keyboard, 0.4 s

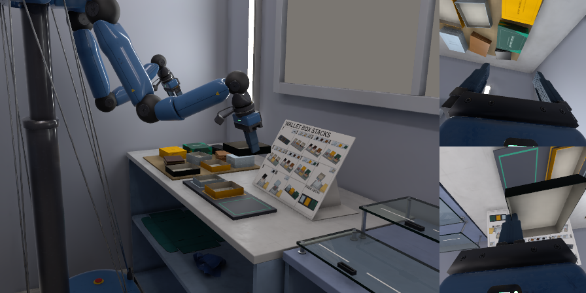R 114 288 1308, 27 95 15, -47 -1 88, 1. L -204 221 2077, 41 88 25, -52 -1 86, 94. Base. Camera 513, 0 21 98, 100 -1 0

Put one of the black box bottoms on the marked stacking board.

R> x1 B 5 -4 -1.6
